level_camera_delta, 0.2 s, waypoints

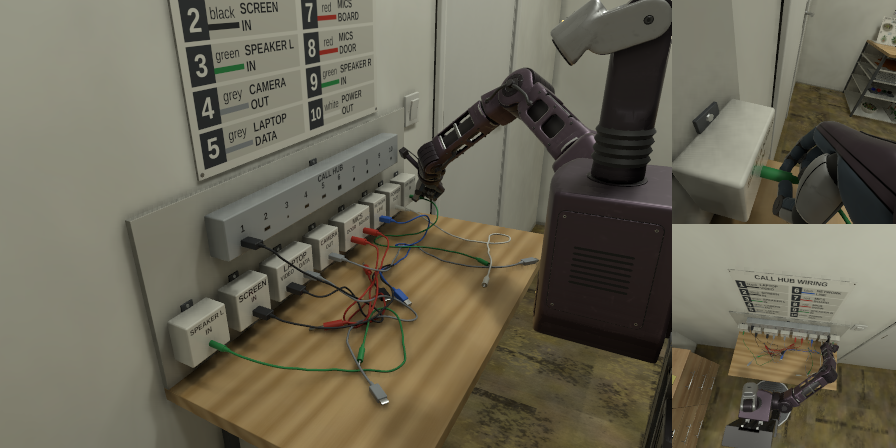R 198 503 1309, -43 87 26, 66 11 74, 0, tips 10 31 89, 16 47 91, 6 38 52, -9 36 47, -18 36 42. Base. Camera 1422, -2 40 92, 100 5 0

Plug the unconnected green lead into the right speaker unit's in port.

R492498502501499501500t508520486i505479483m500500500r500500500l501499501 B500500500
